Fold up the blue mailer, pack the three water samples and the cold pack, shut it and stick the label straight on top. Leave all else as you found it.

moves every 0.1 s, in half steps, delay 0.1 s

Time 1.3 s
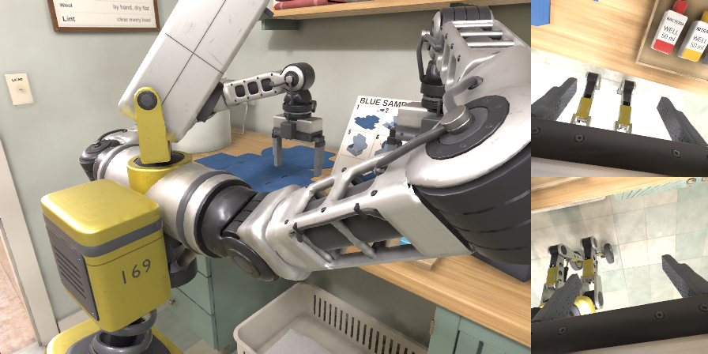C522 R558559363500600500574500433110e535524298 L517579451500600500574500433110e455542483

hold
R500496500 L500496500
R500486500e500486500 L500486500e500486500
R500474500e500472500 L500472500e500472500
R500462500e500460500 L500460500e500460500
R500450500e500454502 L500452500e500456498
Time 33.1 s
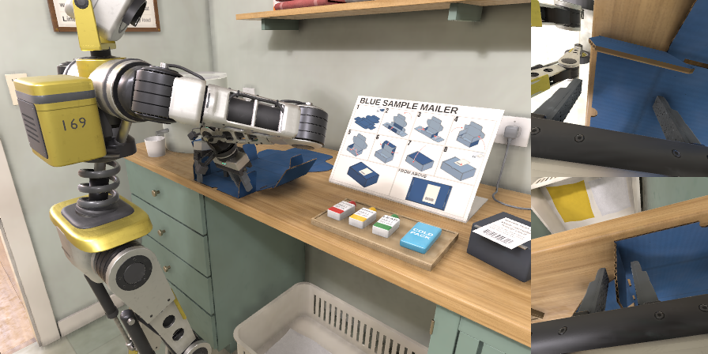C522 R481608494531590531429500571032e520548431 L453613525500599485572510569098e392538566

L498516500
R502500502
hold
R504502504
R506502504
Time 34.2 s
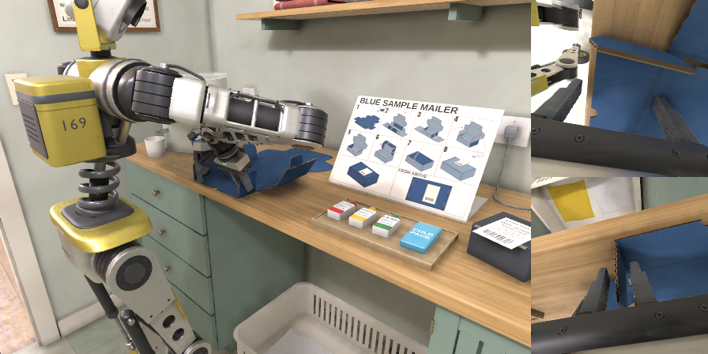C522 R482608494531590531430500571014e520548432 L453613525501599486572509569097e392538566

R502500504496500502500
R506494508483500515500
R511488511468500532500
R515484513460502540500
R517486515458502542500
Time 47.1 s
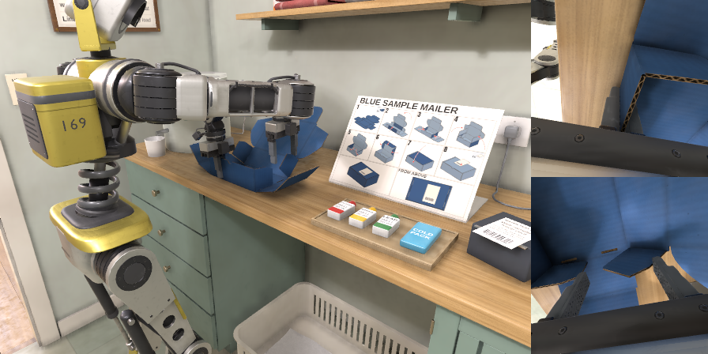C522 R512595523501600500571499570087e515536451 L460613531509599494571498570002e394537565

R458512458
R460524460
R470528472504500498500
R483528485508500494500
R492524494506500494500
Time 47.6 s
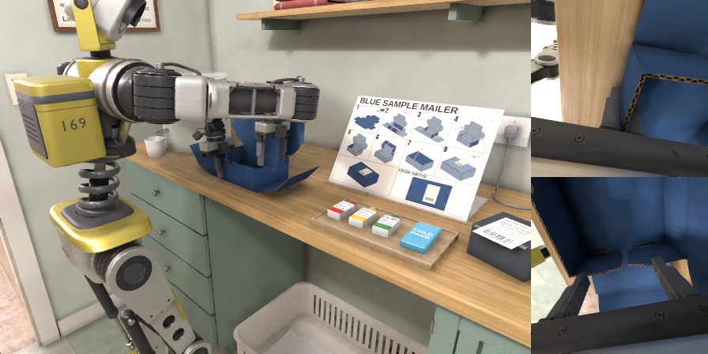C522 R501596513495600495571507570086e518537445 L460613531509599494571498570002e394537565

hold
hold
R498518498498500502500 L496528498
R498518498500500500500 L496520498
R498518500 L496512498496500504521
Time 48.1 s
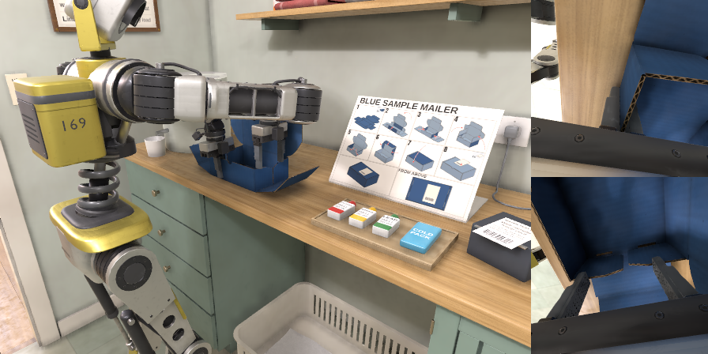C522 R501597513499600499571502571086e518538444 L460613531509599494571498570002e394537566

R498518500502500498500 L496510498
L496502498
R498518502 L500458502
R496518504 L500416506
R494518504 L500394508
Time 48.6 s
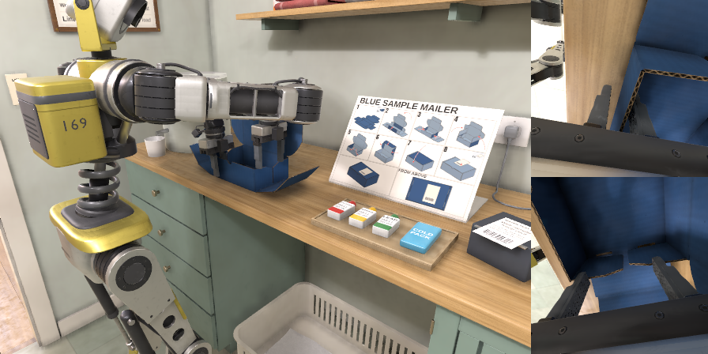C522 R501597513499600499571502571086e519537444 L459609531508599493571500570023e393536566

R494518504 L495398514502506500500
L480420537510530493500
L463446562519558485476e425466512
L451470583527576480500e395478512
L445486589531584478500e384492503
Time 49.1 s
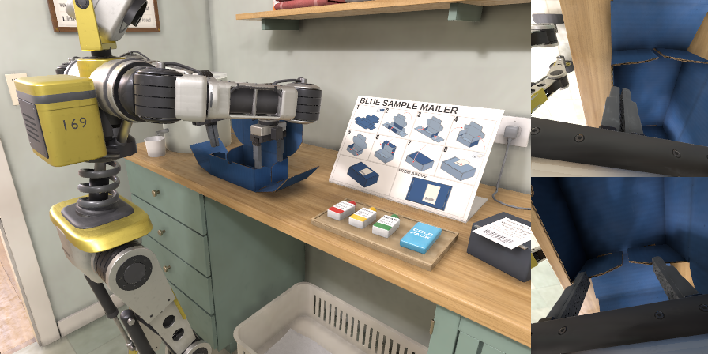C522 R500597513499600499570502571086e518537444 L453587540514599500588487546000e382524568

R498518502 L445494589531584480500
L445498591531580482500
L447504593533574488500
L445512591536568494500
L447514591536564494500
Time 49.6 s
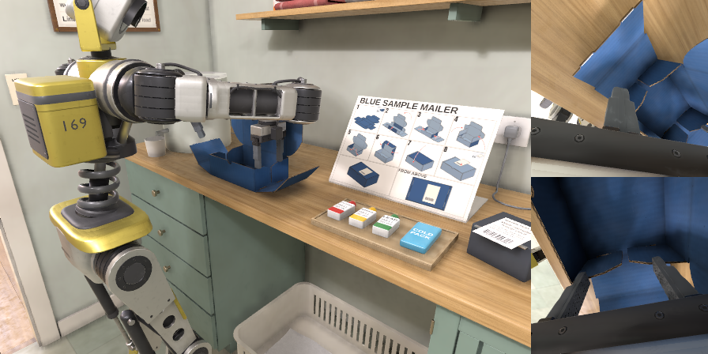C522 R500597513499600499570502571086e518538444 L439586565534593510591470472000e351525566

L451520587534560494500
L467548562524546493500
L488578533512530491500
L504598506501516490500
L514596491495506488500e523518511
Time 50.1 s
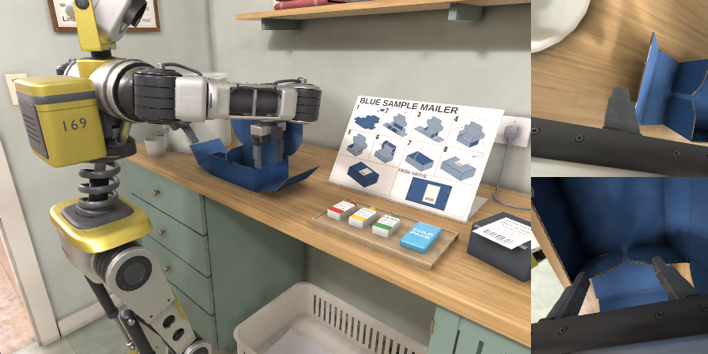C522 R500597513499600499570502571086e518538444 L430599580546588513569474432000e337529561

L511562487494500492500
hold
hold
hold
hold
L502502502
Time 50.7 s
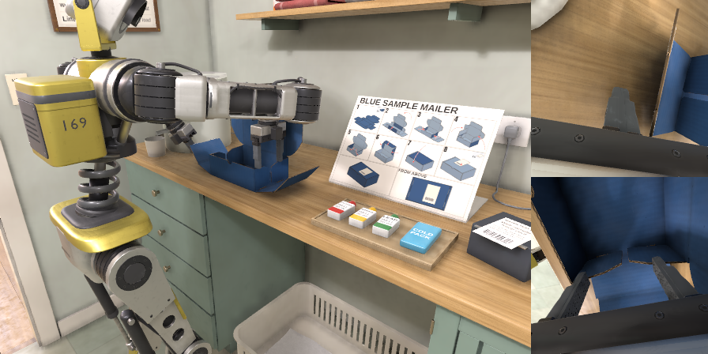C522 R500597513499600499570501571086e518537444 L432609578550586510567469432000e340532562

L514494499498500500514
L536478494496500496500
L552464491494500494500
L556460491494500494500
L558460491494502492500
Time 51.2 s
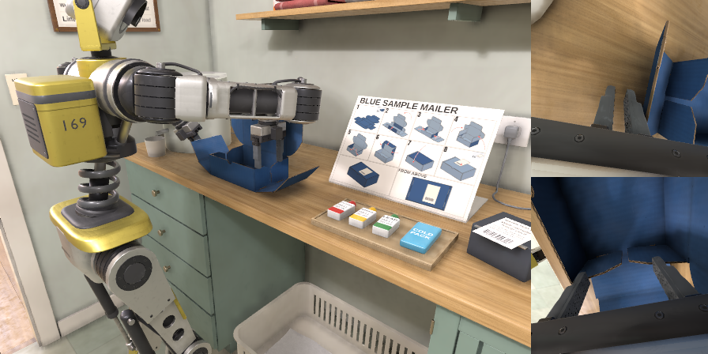C522 R500597513499600499570501571086e518537444 L439604577552585507566465434014e343531563

L557460489494502492500
L553466483485500487528
L548476471475500475500
L546490463468500468540
L548504457468500468520
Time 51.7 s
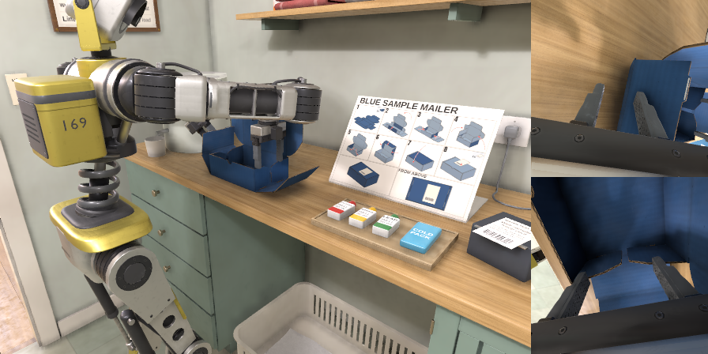C522 R500597514499600499571501571086e518537444 L453595571564577495559446440055e350531566

L553510451477500475500e526518507
L557512445489500491496e543504512
L553510447506500508490e565482516
L538514458521502525500e573470516
L526514470532502534500
